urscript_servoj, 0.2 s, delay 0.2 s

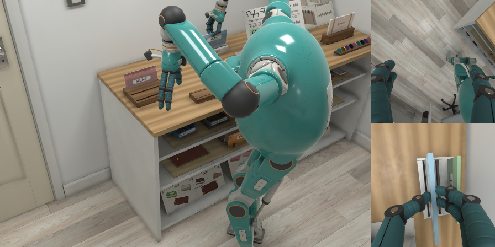R joints 48 109 -66 86 114 -50 29, 385 -639 129, 24 -3 -97, 73 -66 20, 3, tips 0 -10 144, 12 9 145, -12 10 145. L joints -29 109 74 113 -59 111 -50, 283 388 393, 0 1 -100, 1 -100 -1, 126, tips 0 75 145, 12 -74 147, -12 -74 147. Torso joints 471. Base. Camera -39 1378 1059, 21 -77 -60, -96 -28 2
servoj([0.8317, 1.9083, -1.1460, 1.5083, 1.9940, -0.8694, 0.5003]) # right
rq_move(250) # right
set_thumb([0.000, -0.010, 0.144]) # right
set_index([0.012, 0.009, 0.145]) # right
set_middle([-0.012, 0.010, 0.145]) # right
servoj([-0.4995, 1.9046, 1.2919, 1.9790, -1.0252, 1.9374, -0.8740]) # left
rq_move(0) # left
set_thumb([0.000, 0.075, 0.145]) # left
set_index([0.012, -0.074, 0.147]) # left
set_middle([-0.012, -0.074, 0.147]) # left
set_torso([0.471])
set_base([0.000, 0.000, 0.0000])

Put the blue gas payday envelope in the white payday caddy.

servoj([0.8295, 1.8939, -1.1471, 1.4911, 2.0032, -0.8780, 0.4801]) # right
rq_move(255) # right
set_thumb([0.000, 0.008, 0.135]) # right
set_index([0.012, -0.004, 0.139]) # right
set_middle([-0.012, -0.003, 0.139]) # right
